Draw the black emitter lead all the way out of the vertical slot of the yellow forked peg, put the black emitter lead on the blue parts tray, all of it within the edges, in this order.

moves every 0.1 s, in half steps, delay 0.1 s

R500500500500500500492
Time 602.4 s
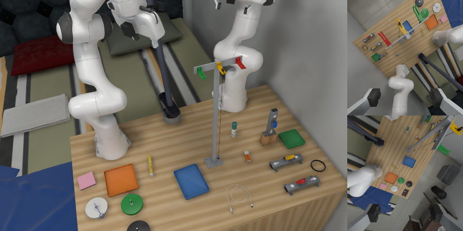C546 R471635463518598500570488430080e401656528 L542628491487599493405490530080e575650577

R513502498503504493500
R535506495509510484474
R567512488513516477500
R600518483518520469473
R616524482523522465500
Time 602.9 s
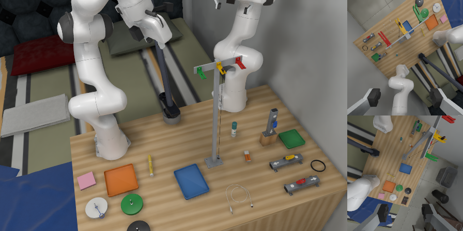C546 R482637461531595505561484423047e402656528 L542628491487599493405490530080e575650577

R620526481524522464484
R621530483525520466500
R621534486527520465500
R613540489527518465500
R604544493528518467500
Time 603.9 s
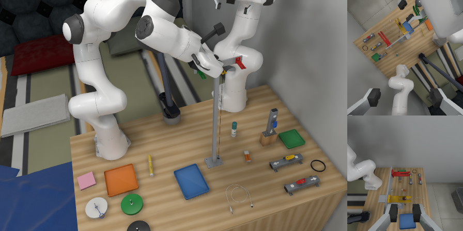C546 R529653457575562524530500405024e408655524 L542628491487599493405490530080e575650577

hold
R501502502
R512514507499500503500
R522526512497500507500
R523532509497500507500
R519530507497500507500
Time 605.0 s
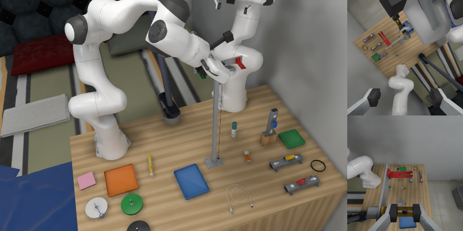C546 R535662459571567523531500405024e410655524 L542628491487599493405490530080e575650577

R498500501500500500476
hold
R500500500
hold
hold
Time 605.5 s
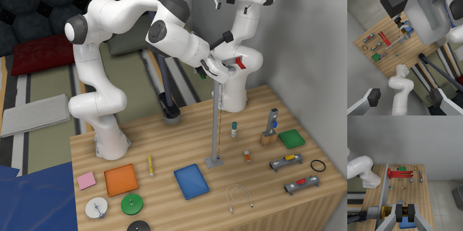C546 R535662459571567523531500405008e410655524 L542628491487599493405490530080e575650577

hold
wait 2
R500492500
R501486497
R504482488
R505484479
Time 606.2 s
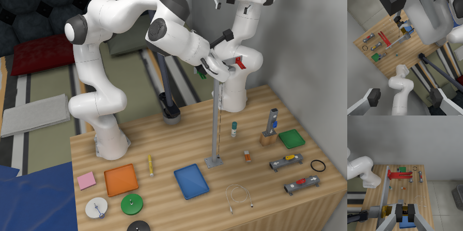C546 R535659458571567523530500405008e410654522 L542628491487599493405490530080e575650577

R507488471
R508492466
R502498460501502497500
R490500456503502493500
R462502458502500492500
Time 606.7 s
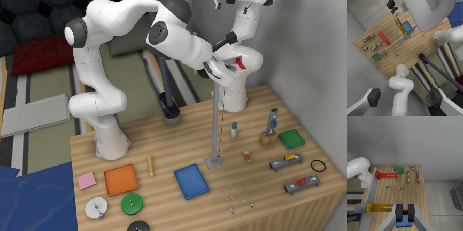C546 R536658450572566523530500405008e412653516 L542628491487599493405490530080e575650577

R434506460502500492500
R419506473503500493500e481508537
R414510483504500495500
R413512501502500496500
R415512517502500496500
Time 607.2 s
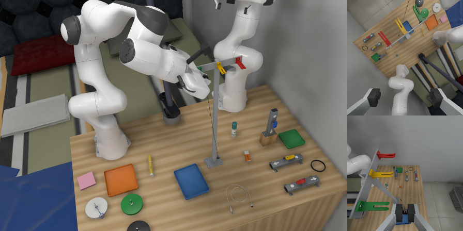C546 R517660441577559524530500404008e408654522 L542628491487599493405489530080e575650577

R423512535
R431512544500500500500
R445512547
R459512540
R476514526e492518527
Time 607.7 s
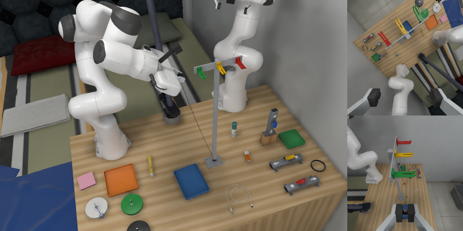C546 R498663451579557524529500404008e399661538 L542628491487599493405490530080e575650577

R490512514e500510514
R497508507
hold
hold
hold
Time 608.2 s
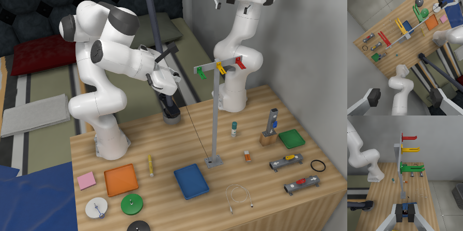C546 R495665454578558524530500404008e397664543 L542628491487599493405490530080e575650577

hold
hold
hold
hold
hold
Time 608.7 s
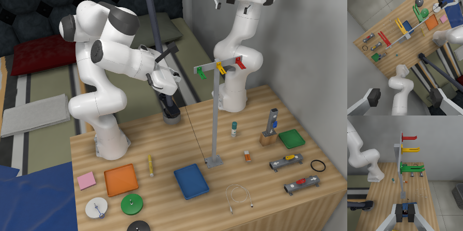C546 R495665454578558524530500404008e397664543 L542628491487599493405490530080e575650577

hold
hold
hold
hold
hold
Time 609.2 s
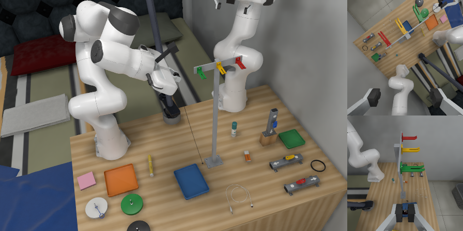C546 R495665454578558524530500404008e397664543 L542628491487599493405490530080e575650577

hold
hold
hold
hold
hold
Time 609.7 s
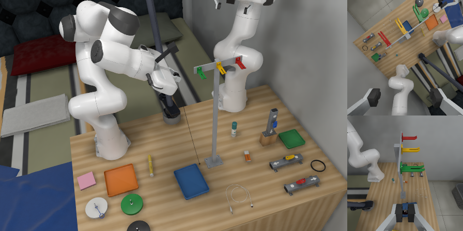C546 R495665454578558524530500404008e397664543 L542628491487599493405490530080e575650577

hold
hold
hold
hold
hold
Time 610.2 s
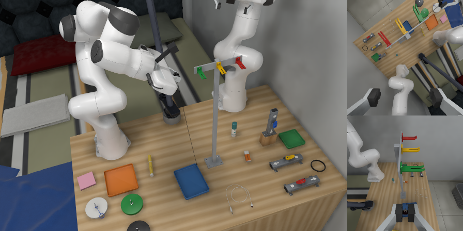C546 R495665454578558524530500404008e397664543 L542628491487599493405490530080e575650577

hold
hold
hold
hold
hold
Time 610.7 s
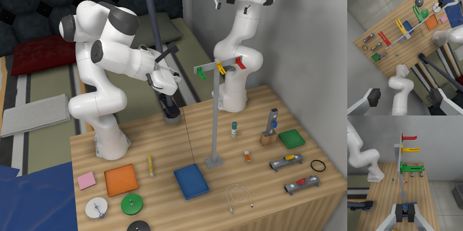C546 R495665454578558524530500404008e397664543 L542628491487599493405490530080e575650577

hold
hold
hold
hold
hold
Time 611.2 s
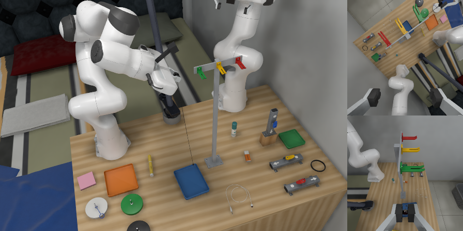C546 R495665454578558524530500404008e397664543 L542628491487599493405490530080e575650577

hold
hold
hold
hold
hold
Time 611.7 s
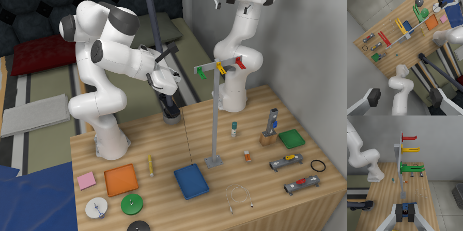C546 R495665454578558524530500404008e397664543 L542628491487599493405490530080e575650577

hold
hold
hold
hold
hold
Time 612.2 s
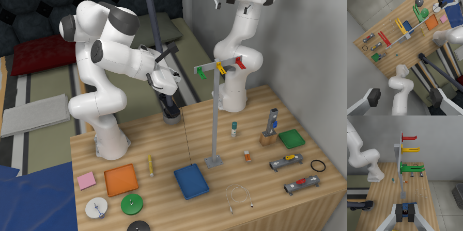C546 R495665454578558524530500404008e397664543 L542628491487599493405490530080e575650577

hold
hold
hold
hold
hold
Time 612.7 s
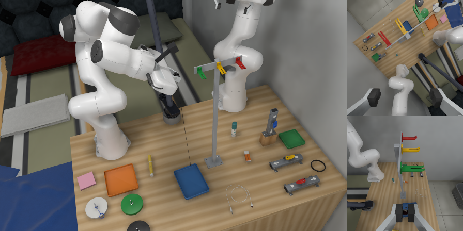C546 R495665454578558524530500404008e397664543 L542628491487599493405490530080e575650577

hold
hold
hold
hold
hold
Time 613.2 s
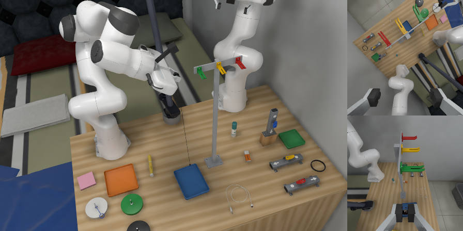C546 R495665454578558524530500404008e397664543 L542628491487599493405490530080e575650577

hold
hold
R500524500
R499550498
R502572492
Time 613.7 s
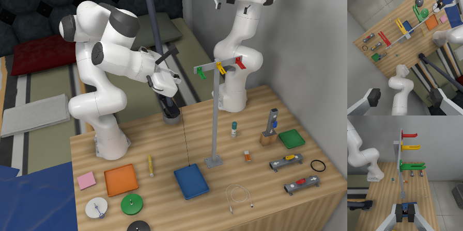C546 R495669454578558524530500405008e397665543 L542628491487599493405490530080e575650577

R505584479
R514570449501500502500e524476464
R523546419e537458434
R524532404e537452412
R524532404500500500500e531458407
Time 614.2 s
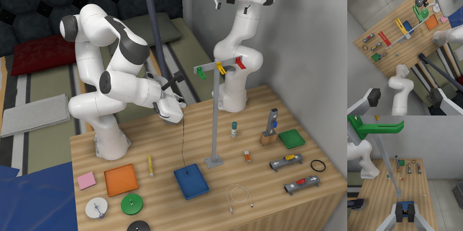C546 R499686440577558525530500405008e401660536 L542628491487599493405490530080e575650577

R522536403498500501500e528466406
R519542407
R516550412500500500500
R513556426
R517560482
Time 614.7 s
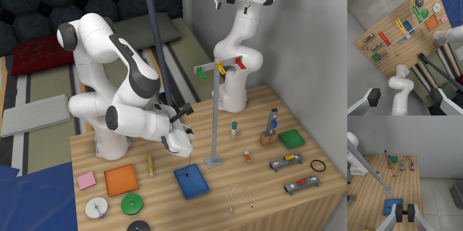C546 R505698415577559526532500405008e409651509 L542628491487599493405490530080e575650577

R519560543498500501500
R520550583498498501500
R518542594
R514538596498496501500
R509540595498494501500
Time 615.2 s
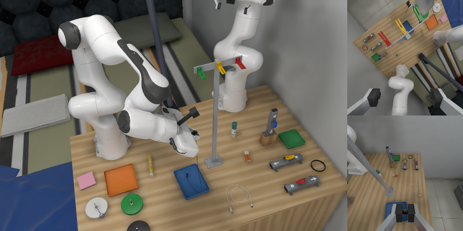C546 R510712430576559526533500405008e408651512 L542628491487599493405490530080e575650577

R497546592501492502500e486516558
R484554583501490502500
R467562573500490500500
R451566560500492500500
R438568547501492502500
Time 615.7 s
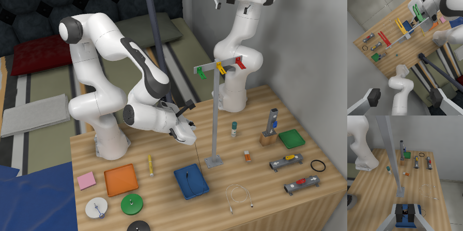C546 R503729455574559532540499408008e401657530 L542628491487599493405490530080e575650577

R431566537501490502500
R429564527501492502500
R430558518501494502500e492512520
R449540510
R470520506501496502500
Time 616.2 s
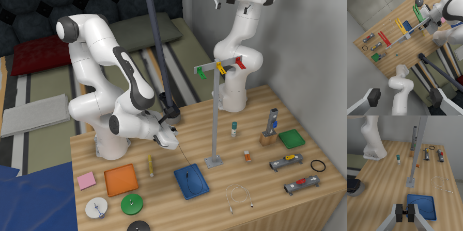C546 R486744461572559536545499411008e397660536 L542628491487599493405490530080e575650577

R487508502
hold
hold
hold
hold
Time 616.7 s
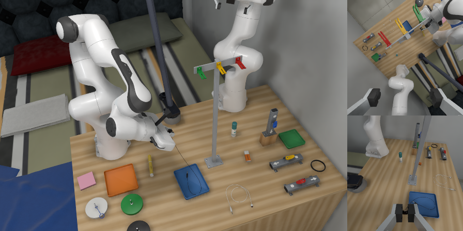C546 R484746462571559537546500411008e397660536 L542628491487599493405490530080e575650577

hold
hold
hold
hold
hold
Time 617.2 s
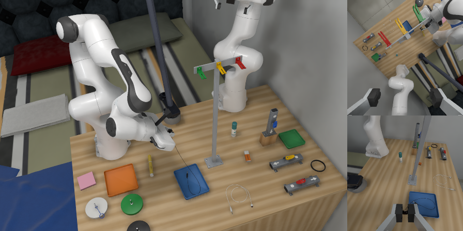C546 R484746462571559537546500411008e397660536 L542628491487599493405490530080e575650577

hold
R510508493500510500500
R525520483500518500500
R544540468500520500500
R558556451499520498500
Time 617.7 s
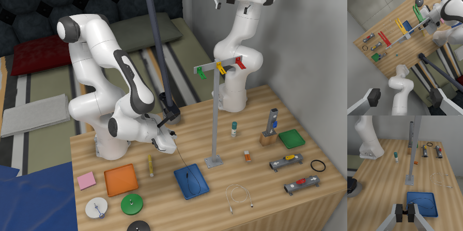C546 R488749459574559531539500408008e398659534 L542627491487599493405490530080e575650577

R561568440500520500500
R556572433500520500500
R543572425500518500500
R531570417500516500500
R519568410500512500500
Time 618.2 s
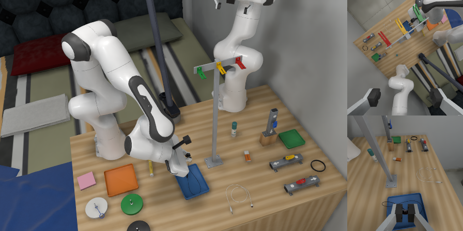C546 R502767441578559519523501403008e414651497 L542628491487599493405490530080e575650577

R509566407498510501500
R503572411
R498580426498506501500
R494592473499506503500
R490596521497504507500
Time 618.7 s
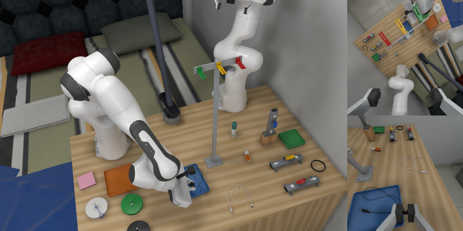C546 R504788419579559514517500402008e420661459 L542628491487599493405490530080e575650577

R491590547497504517500
R490576553496504527500
R493554546496502527500
R495536535497500521500e525518490
R499522520e514512493
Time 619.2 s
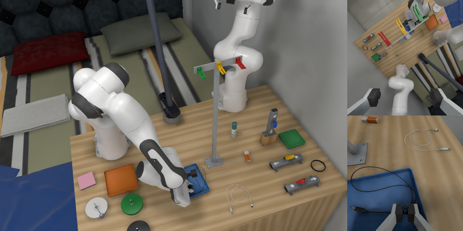C546 R501809431567574510515500401008e429671448 L542628491487599493405490530080e575650577

R501512512501500504500e509506499
Re503502501
hold
R500500500
hold
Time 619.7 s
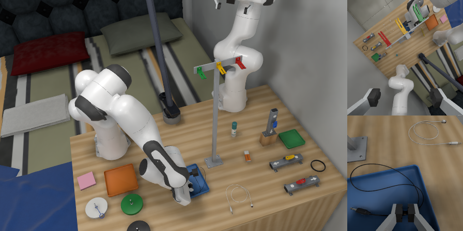C546 R501810433565575510515500401008e430672447 L542628491487599493405490530080e575650577

R499498498
R492486496
R482472488
R464466476
R449470467
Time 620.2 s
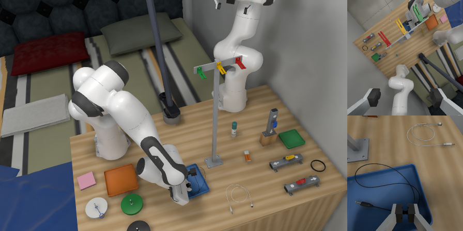C546 R499806431565575510515500401008e428669449 L542628491487599493405490530080e575650577

R438478462
R434486460
R433492458
R438494462
R457496471
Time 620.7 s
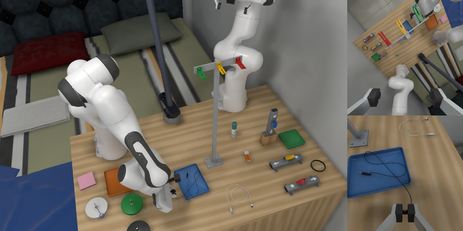C546 R481801420565575510515500401008e419663454 L542628491487599493405490530080e575650577

R474498484
R487502492
hold
hold
hold
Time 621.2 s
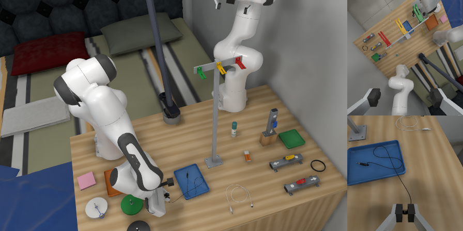C546 R476801417565575510515500401008e416662454 L542628491487599493405490530080e575650577

hold
hold
hold
R503500501
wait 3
R504500507
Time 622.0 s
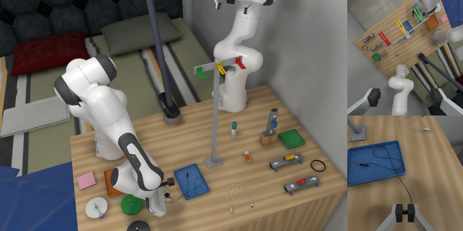C546 R476801417565575510515500401008e416662454 L542628491487599493405490530080e575650577

R514500517
R528502531
R539504544
R546506551
R548508550
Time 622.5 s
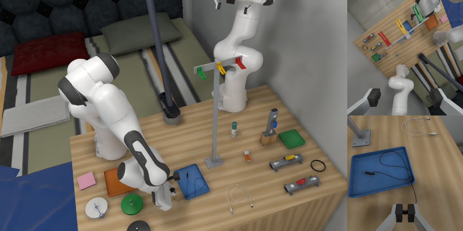C546 R483802425565575510515500401008e419662455 L542628491487599493405490530080e575650577

R549510547
R550512546
R552516542
R552522537e531526479
R547524534e531528479
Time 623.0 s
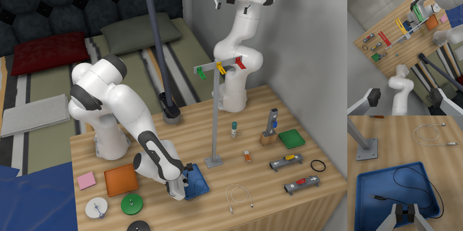C546 R499806438565575510515500401008e428667452 L542628491487599493405490530080e575650577

R541524528e530526484
R526518516
R512510507
R506502501
hold
